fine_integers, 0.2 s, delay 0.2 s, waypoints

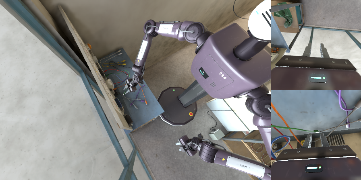R 526 -307 46, 57 -6 -82, 11 99 0, 30. L 407 269 165, 29 0 -96, 0 100 0, 30. Base. Camera 589 61 1125, -12 -29 -95, -87 50 -4
52552,-30700,4641,1470,25270,-413,3009,40689,26949,16497,0,28422,-8,2983,0,0,0

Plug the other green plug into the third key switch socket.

53153,-30794,4259,1697,26207,-434,3709,40652,26936,16555,0,28418,-6,2983,-63,-47,-5
